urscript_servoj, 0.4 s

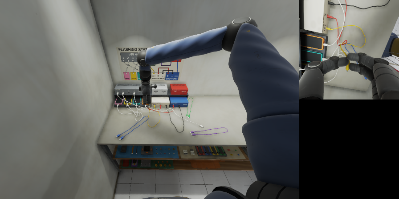R joints 109 26 -114 104 -71 13 -13, 750 -82 208, 0 0 -100, -100 1 0, 0, tips 0 -13 159, 15 4 159, -15 10 160. Torso joints 749. Base. Camera 142 -18 754, 75 -11 -65, -15 -99 0
servoj([1.9081, 0.4542, -1.9849, 1.8194, -1.2449, 0.2285, -0.2236])
rq_move(255)
set_thumb([0.000, -0.013, 0.159])
set_index([0.015, 0.004, 0.159])
set_middle([-0.015, 0.010, 0.160])
set_torso([0.749])
set_base([0.000, 0.000, 0.0000])

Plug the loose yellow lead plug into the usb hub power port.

servoj([2.0201, 0.4278, -2.0328, 1.7597, -1.2369, 0.3515, 0.2013])
set_thumb([0.000, -0.003, 0.153])
set_index([0.015, -0.002, 0.156])
set_middle([-0.015, 0.001, 0.156])
set_base([0.000, 0.000, 0.0001])
